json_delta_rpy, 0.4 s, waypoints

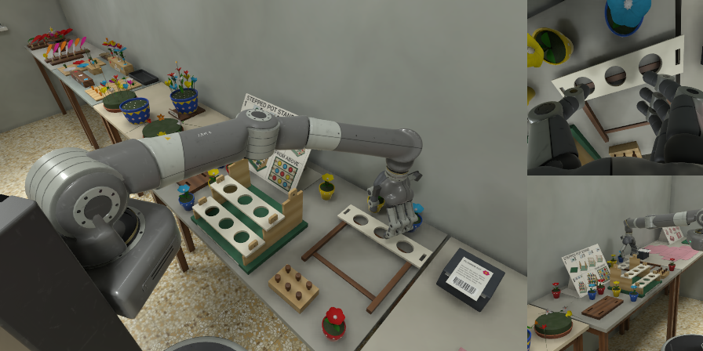R 564 -526 96, 0 0 -100, -78 -63 0, 88, tips 0 -57 176, 30 54 178, 0 54 178, -30 54 178. Base. Camera -200 -419 856, 72 28 -63, 31 -95 -6

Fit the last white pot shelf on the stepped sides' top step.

{"arm": {"position": {"x": 1.0, "y": -0.3, "z": -6.3}, "rotation": {"roll": 0.0, "pitch": 0.0, "yaw": -25.7}, "thumb": {"thumb_x": 0.0, "thumb_y": -0.1, "thumb_z": 0.0}, "index": {"index_x": 0.0, "index_y": 0.8, "index_z": 0.0}, "middle": {"middle_x": 0.0, "middle_y": 0.8, "middle_z": 0.0}, "ring": {"ring_x": 0.0, "ring_y": 0.8, "ring_z": 0.0}}}
